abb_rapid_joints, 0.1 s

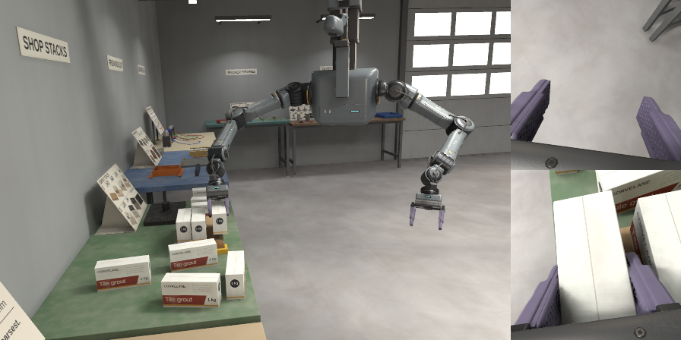R joints 56 59 -84 64 -25 10 -111, 625 -462 145, 57 27 -77, 42 -91 0, 62. L joints 5 61 -36 100 -21 -27 -111, 490 367 109, 60 -12 -79, -20 -98 0, 94. Torso joints 523. Base. Camera 2085 186 688, -93 -30 -22, -30 95 -4
T_ROB_R: MoveAbsJ [56.4,58.7,-84.3,63.8,-25.0,9.7,-110.6], vmax, fine, tool0;
T_ROB_R: g_MoveTo 62.3;
T_ROB_L: MoveAbsJ [4.8,61.1,-36.3,100.4,-21.1,-27.1,-110.8], vmax, fine, tool0;
T_ROB_L: g_MoveTo 94.0;
Set_torso [523.3];
Set_base [0.0,0.0,0.0];

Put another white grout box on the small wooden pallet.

T_ROB_R: MoveAbsJ [55.7,57.7,-84.4,62.0,-24.2,10.4,-111.0], vmax, fine, tool0;
T_ROB_R: g_MoveTo 49.4;
T_ROB_L: MoveAbsJ [5.0,60.9,-36.4,100.3,-21.1,-27.1,-110.9], vmax, fine, tool0;
